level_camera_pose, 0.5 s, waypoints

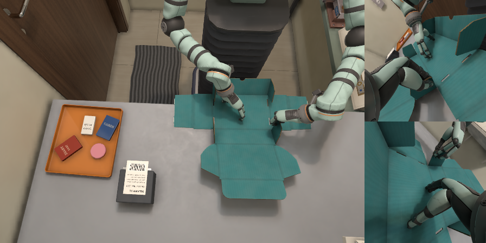R 191 915 376, 0 100 -1, 69 -1 -72, 81, tips 13 -11 103, 18 89 104, 3 90 105. L 344 865 303, 0 100 0, 100 0 -4, 1, tips 13 -30 105, 17 -43 106, 3 -44 106. Base. Camera 1779, -1 94 33, 100 1 0
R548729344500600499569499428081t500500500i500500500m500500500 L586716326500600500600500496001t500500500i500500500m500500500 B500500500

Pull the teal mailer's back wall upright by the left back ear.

R547732345496600504569505428073t500501500m501481502 L584720333500600500599500512000t506464478i497526484m501512492
